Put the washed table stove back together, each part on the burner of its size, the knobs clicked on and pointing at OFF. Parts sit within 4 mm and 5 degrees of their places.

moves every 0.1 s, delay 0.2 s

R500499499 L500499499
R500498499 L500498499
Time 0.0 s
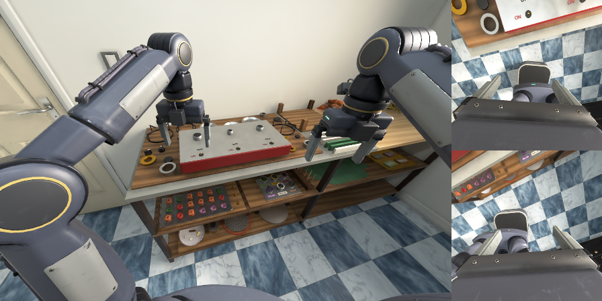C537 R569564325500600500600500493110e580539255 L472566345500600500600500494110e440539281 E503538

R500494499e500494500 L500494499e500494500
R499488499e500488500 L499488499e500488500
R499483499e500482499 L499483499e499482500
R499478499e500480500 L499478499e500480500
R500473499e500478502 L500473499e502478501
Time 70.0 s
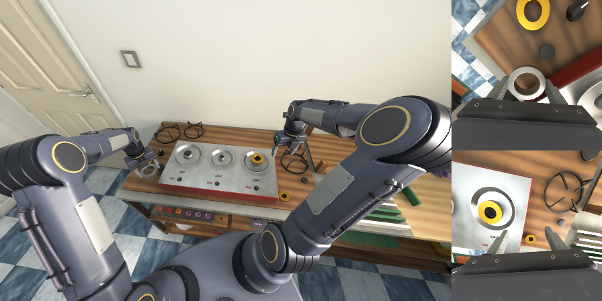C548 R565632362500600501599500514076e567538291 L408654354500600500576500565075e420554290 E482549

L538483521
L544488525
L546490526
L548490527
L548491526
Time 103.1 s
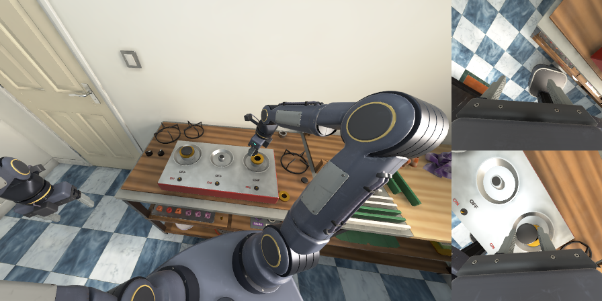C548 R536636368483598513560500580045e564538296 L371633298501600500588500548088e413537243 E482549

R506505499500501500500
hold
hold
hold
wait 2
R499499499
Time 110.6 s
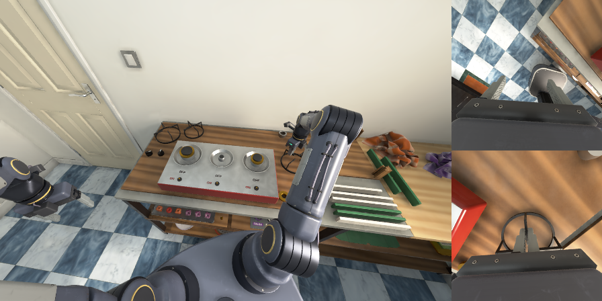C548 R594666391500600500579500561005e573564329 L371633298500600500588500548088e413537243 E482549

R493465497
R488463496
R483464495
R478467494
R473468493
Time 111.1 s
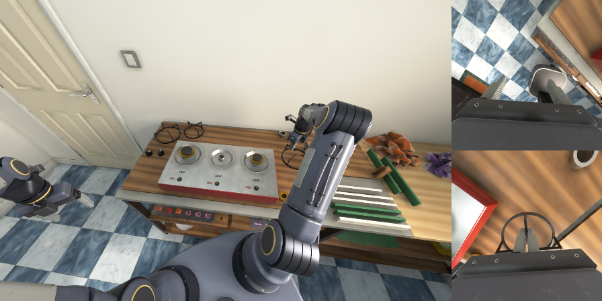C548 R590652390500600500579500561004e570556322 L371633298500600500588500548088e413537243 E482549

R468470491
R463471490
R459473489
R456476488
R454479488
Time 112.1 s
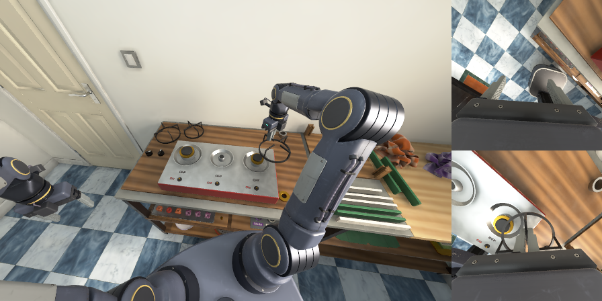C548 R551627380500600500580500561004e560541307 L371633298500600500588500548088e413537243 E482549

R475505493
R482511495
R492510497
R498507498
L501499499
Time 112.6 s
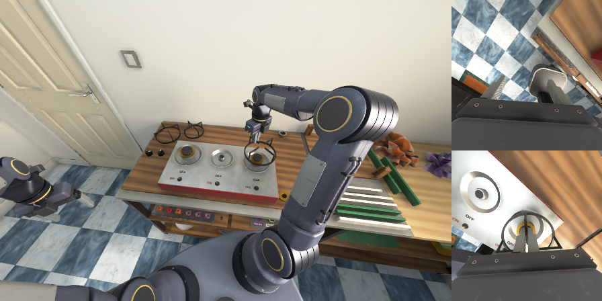C548 R534627376500600500579500561004e556540306 L371633298500600500588500548088e413537243 E482549

R500500499
hold
hold
hold
hold
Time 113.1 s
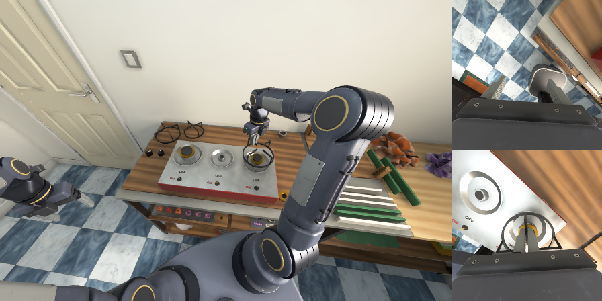C548 R534630376500600500579500561004e556541307 L371633298501600500588500548088e413537243 E482549

hold
R501507498
R502516498
R502522498
R501522498
R500517499
R500512499
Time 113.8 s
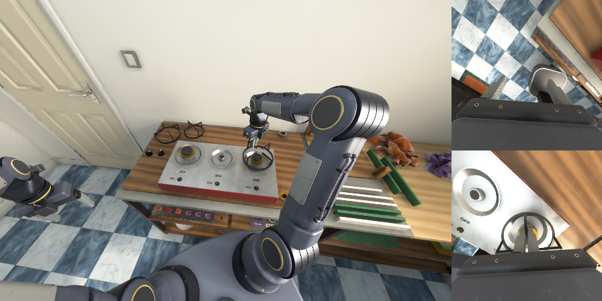C548 R534636376500600500579500561004e555542309 L371633298501600500588500548088e413537243 E482549

R501509499
R501507499
R501506499
R500505499
R500503499
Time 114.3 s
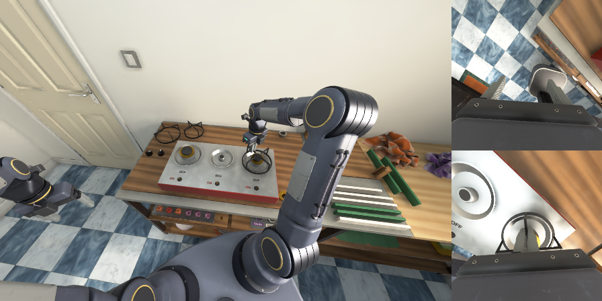C548 R534643376500600500579500561004e554543312 L371633298501600500588500548088e413537243 E482549

hold
R501499499
hold
hold
hold
R500500499500500500534
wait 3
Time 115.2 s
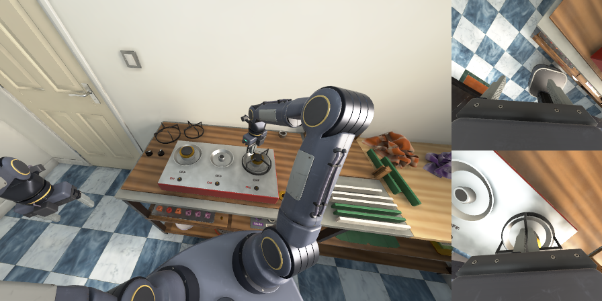C548 R534645376500600500580500561004e554544313 L371633298501600500588500548088e413537243 E482549

hold
hold
hold
hold
R501495499
R501488499
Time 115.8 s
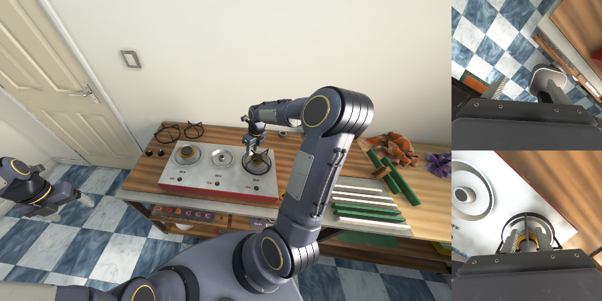C548 R534645376500600500579500561038e554544313 L371633298501600500588500548088e413537243 E482549

R502482501
R504480504501501500500
R510482509502504501500
R516487514502506502500
R523495521503508503500
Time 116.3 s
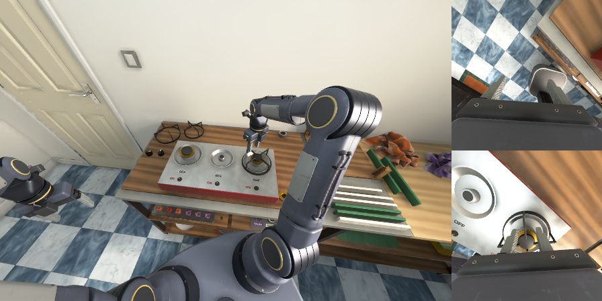C548 R535638377500600501580500560038e555543311 L371633298501600500588500548088e413537243 E482549

R528502528504510503500
R533506533506512503500
R535510535507512503500
R537514537507513503500
R536516536507513502500
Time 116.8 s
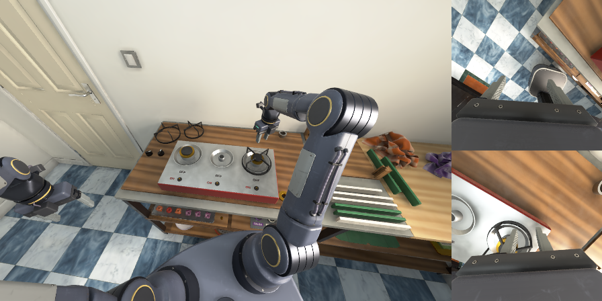C548 R549638391495600509590500545038e558546314 L371633298501600500588500548088e413537243 E482549

R537517537507513502500
R537518536507513502500
R537519536507513502500
R536519535508513501500
R537519536508513501500
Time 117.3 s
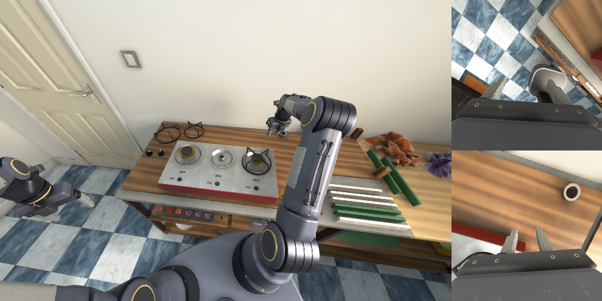C548 R568647411495598521597500522038e562556326 L371633298500600500588500548088e413537243 E482549

R535519535507513500500
R536520535507513500500
R534520534507512500500
R531518530507511500500
R524516523505509499500
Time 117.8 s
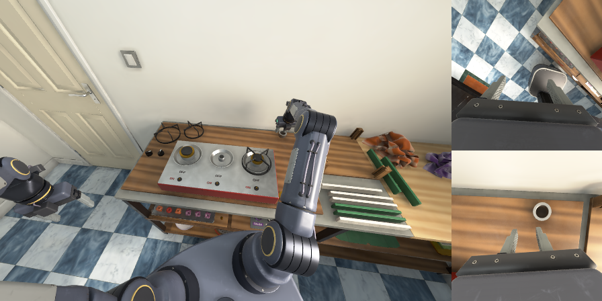C548 R588658430500594534600500499038e567574338 L371633298500600500588500548088e413537243 E482549

R516511515504506499500
R508508508
R504504503502501500500
hold
hold
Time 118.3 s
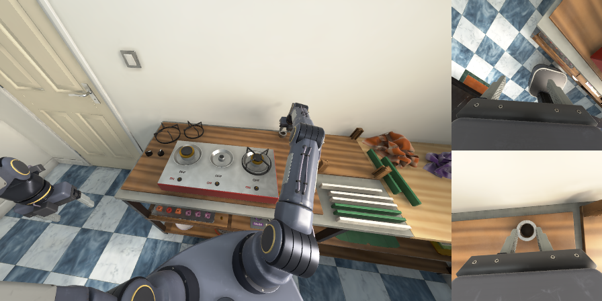C548 R597665440505592540599500487038e570591344 L371633297500600500588500548088e413537243 E482549

hold
hold
hold
R499498499
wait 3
R500499499500500500528
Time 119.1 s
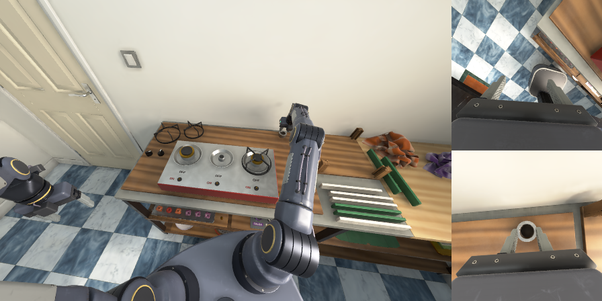C548 R597665440505591541599500487038e570591344 L371633298500600500588500548088e413537243 E482549

hold
hold
hold
hold
hold
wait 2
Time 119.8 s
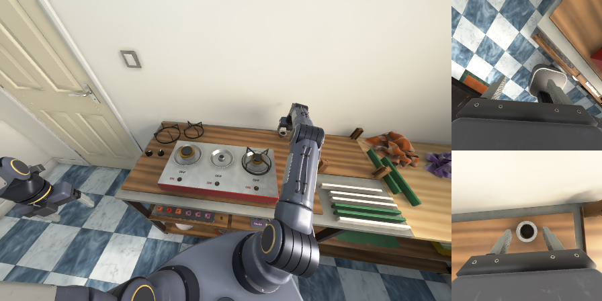C548 R597665440505591541599500487066e570591344 L371633298500600500588500548088e413537243 E482549

R499505498
R499512498
R499516499
R500515499
R500510499
R500506499
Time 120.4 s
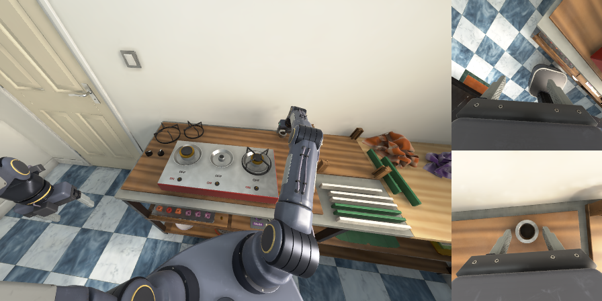C548 R597671440505591540599500487066e570593345 L371633298500600500588500548088e413537243 E482549

hold
hold
hold
R500499499500500499460
R500499499500500499460
R499499499500500500460
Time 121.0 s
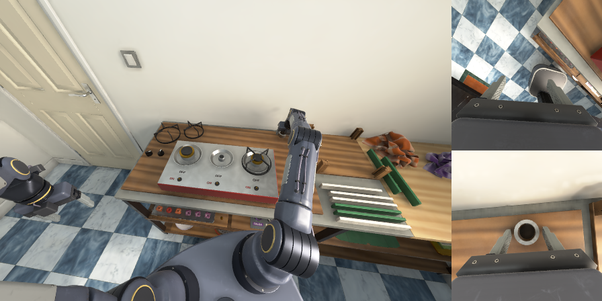C548 R597673440505591541599500487066e570595345 L371633297500600500588500548088e413537243 E482549

hold
R500499498500500500460
R500499498500500500460
R500499499500500500490
R500499499500500500490
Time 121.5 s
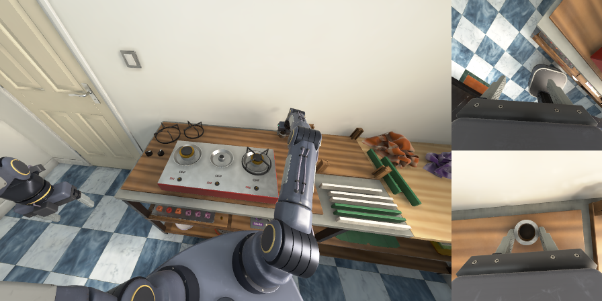C548 R597673440506591540599500487051e570595345 L371633297500600500588500548088e413537243 E482549

R499496498500500500490
R497491497
R489486493500499500500
R478484485500498500500
R469481479500496500500
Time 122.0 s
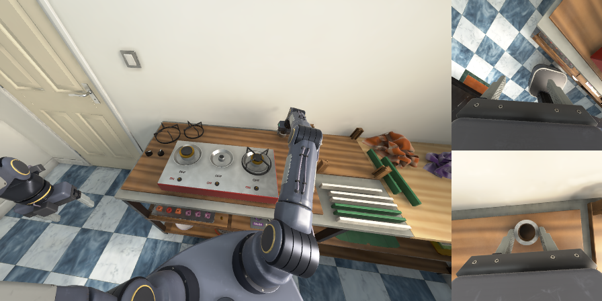C548 R596671439506591540599500487051e570593345 L371633297500600500588500548088e413537243 E482549

R462480474500495500500
R458480472500495500500
R458481471500495500500
R457482471499495500500
R458483471499495500500
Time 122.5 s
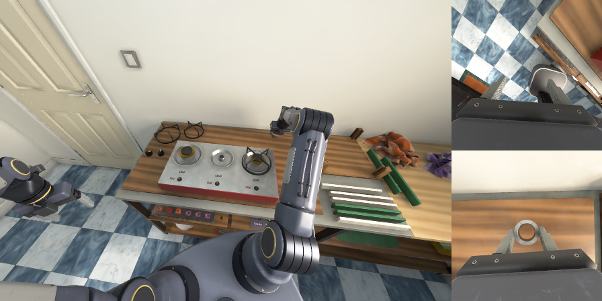C548 R578662428503591541600499495051e564572338 L371633297500600500588500548088e413537243 E482549

R457482471500495501500
R458483472500495501500
R457483472499495500500
R457483471499495500500
R458483472500495500500
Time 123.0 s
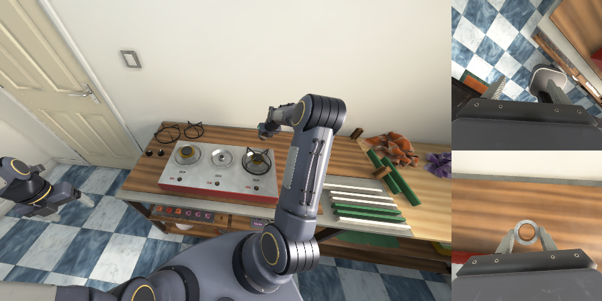C548 R555653413498591541600500504051e556555326 L371633298500600500588500548088e413537243 E482549

R457483471500495500500
R457484471500495500500
R457485471500495500500
R458486471500495500500
R456486471500494500500
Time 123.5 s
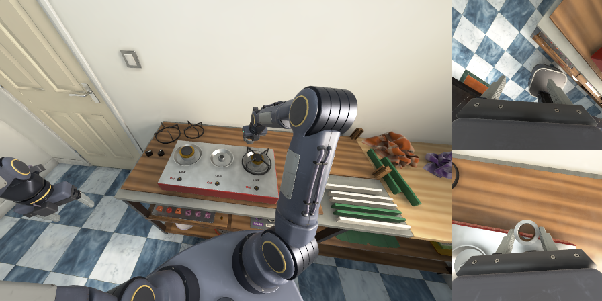C548 R532645398495591541599500513051e547544314 L371633298500600500588500548088e413537243 E482549

R456488470499494500500
R457489471499495500500
R459492472500495500500
R463496475500496501500
R470501479500496501500
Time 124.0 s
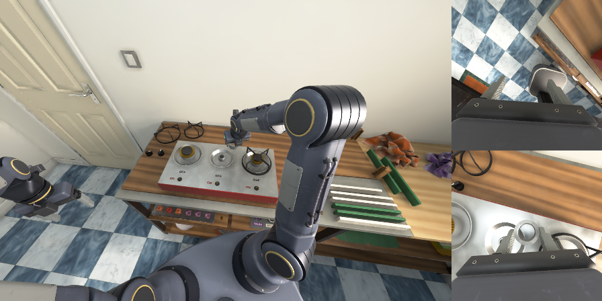C548 R509638383491591540597499523051e541538304 L371633298501600500588500548088e413537243 E482549

R477506483500497500500
R485509489500498500500
R493508495
R498506498
hold
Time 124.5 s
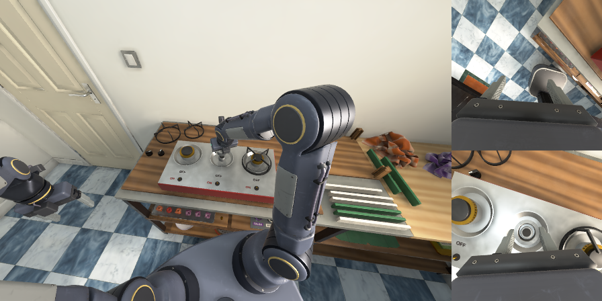C548 R496641374489591539596500528051e534537300 L371633298501600500588500548088e413537243 E482549

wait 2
R501499499
hold
R502499499
hold
R502500499
hold
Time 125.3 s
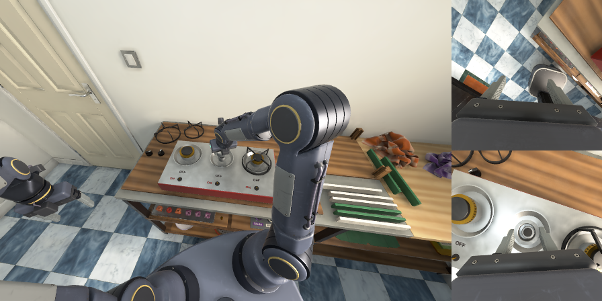C548 R495642374489591539596500528051e533537301 L371633298501600500588500548088e413537243 E482549

hold
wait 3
R501504498
R502509497500499500500
R502512498
R501511499
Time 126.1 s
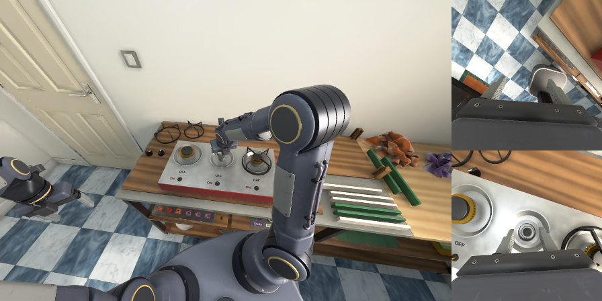C548 R495643374489591539596500528051e533537301 L371633298501600500588500548088e413537243 E482549

R500511499
R501511499
R501509499
R501506499
R501503499
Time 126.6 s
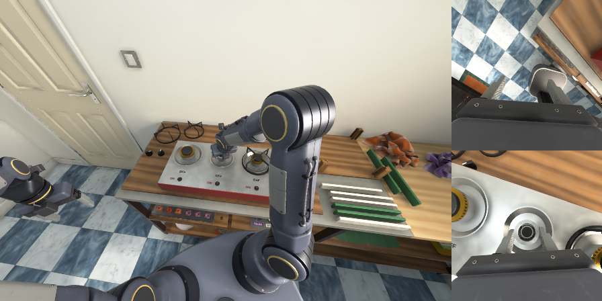C548 R496649374489591539596500529051e530539304 L371633298501600500588500548088e413537243 E482549

R501502499
hold
hold
hold
R501499500500500500513
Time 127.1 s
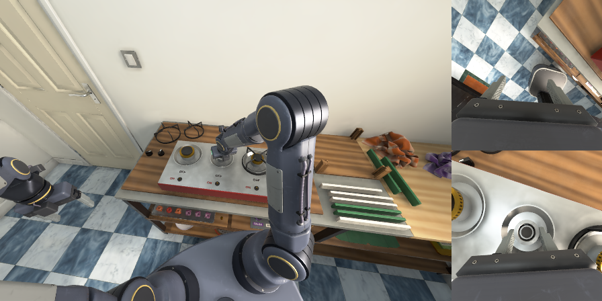C548 R496652374489591539596500529051e528540305 L371633298501600500588500548088e413537243 E482549

hold
hold
hold
hold
hold
R501496499
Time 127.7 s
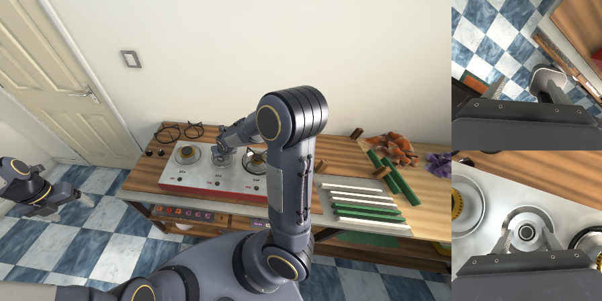C548 R496652374489592539596500529064e528540305 L371633298501600500588500548088e413537243 E482549

R501490499
R505483498
R511477498499501500500
R520476496497501499500
R529477495495502499500
R538481493494502498500
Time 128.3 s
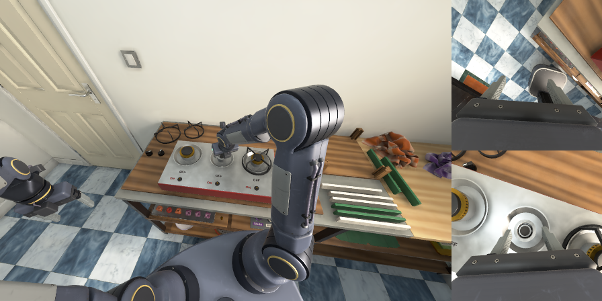C548 R498645373489592538596500528064e533537302 L371633298501600500588499548088e413537243 E482549

R545484492493502498500
R549487491492503498500
R551488491491503498500
R551489491491503498500
R552490491491503498500
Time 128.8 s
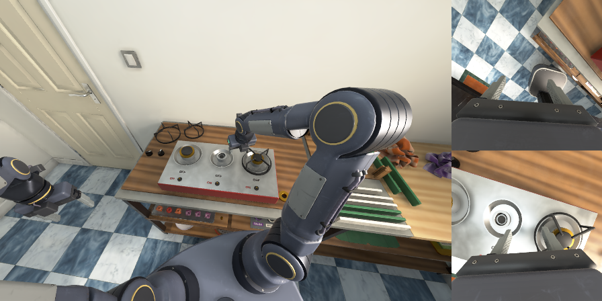C548 R518636370493596528597500525064e550535295 L371633298501600500588499548088e413537243 E482549

R552490491491503498500
R552490491491504498500
R551492491492504498500
R549495492492503498500
R543499492493502498500
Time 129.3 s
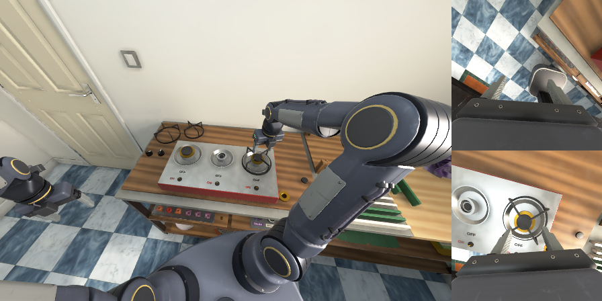C548 R548630365497599511598501518064e560535290 L371633298501600500588500548088e413537243 E482549

R533505494494502499500
R520508496496501499500
R510507498
R503505498
hold
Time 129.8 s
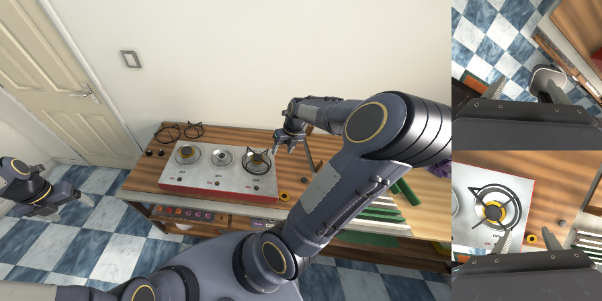C548 R564631362499600500599501515064e561536293 L371633298500600500588500548088e413537243 E482549

hold
hold
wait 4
B500501498
B500503491
B500506480
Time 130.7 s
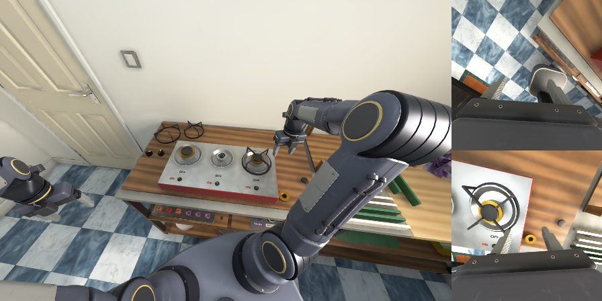C548 R565632362500600500599500515064e561536293 L371633298500600500588500548088e413537243 E482549

B500509468
B501512459
B501515450
B501518442
B501520434
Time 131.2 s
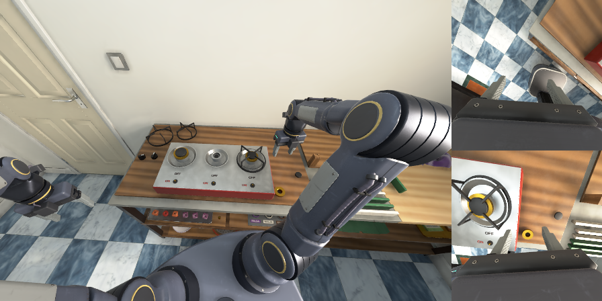C548 R565632362500600500599500515064e560536293 L371633298500600500588500548088e413537243 E482549

R500499499 B501522428
B501523424
B502524420
B502524420
B502524418
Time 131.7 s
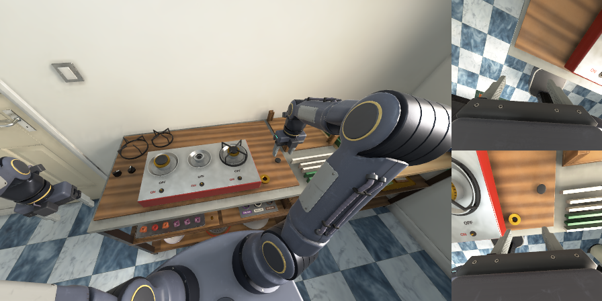C548 R565632362500600500599500515064e561536291 L371633298501600500588500548088e412537246 E482549

B502523421
B502523423
B501523425
B501520433
B501518439
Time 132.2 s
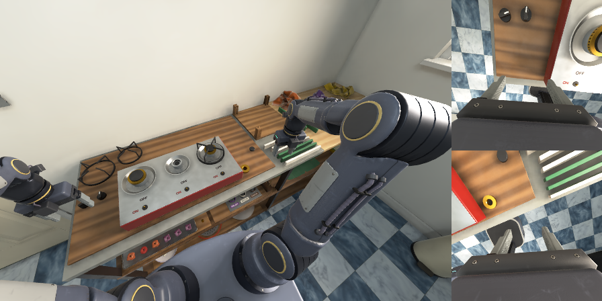C548 R565632362500600500599500515064e561536291 L371633298501600500588500548088e412537245 E482549

B501516447
B500513457
B500510466
B500507476
B500504488
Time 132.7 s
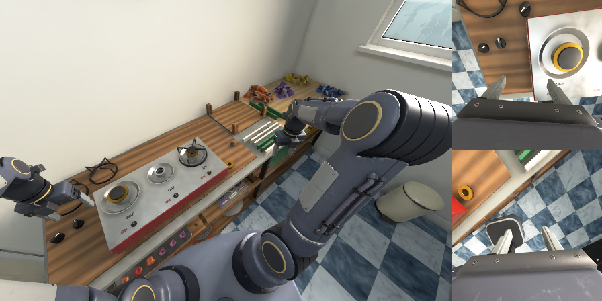C548 R565632362500600500599500515064e561536293 L371633298501600500588500548088e413537243 E482549

hold
hold
hold
hold
E502500
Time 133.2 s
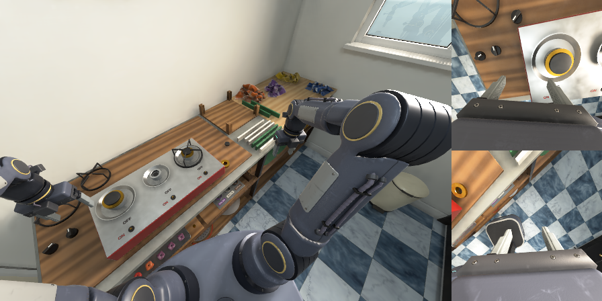C548 R565632362500600500599500515064e561536293 L371633298500600500588500548088e413537243 E482549

E519500
E548499
E581499
E605499
E613499
E601499
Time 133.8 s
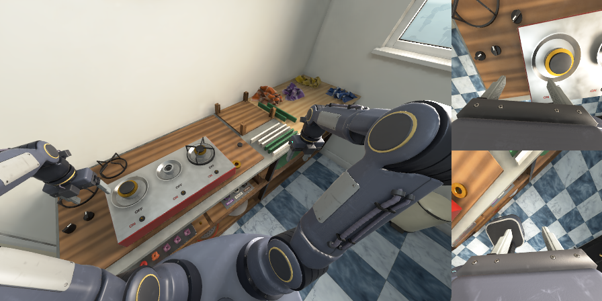C548 R592632345500600500600500493064e572536279 L388633324500600500596500528088e418537262 E494549

E573499
hold
hold
hold
hold
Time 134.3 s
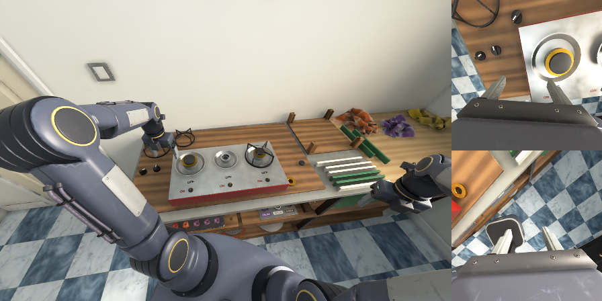C547 R630633298500600500589500453064e585536246 L435633362500600500599500487088e437537293 E518548

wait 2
L499500499500500500460
L496504501500499500460
L491509503500498500460
L484516506500496500500
L479523508500495500460
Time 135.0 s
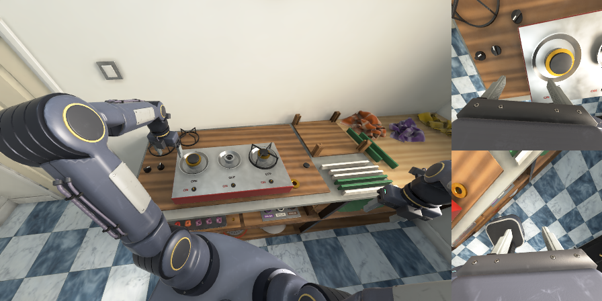C547 R631633296500600500588500452064e585536244 L437634363500600500599500485088e438537295 E519548

L474529511501494500460
L470532513501493500469
L468534514500493500500
L469533513500493500500
L470533513501493501500
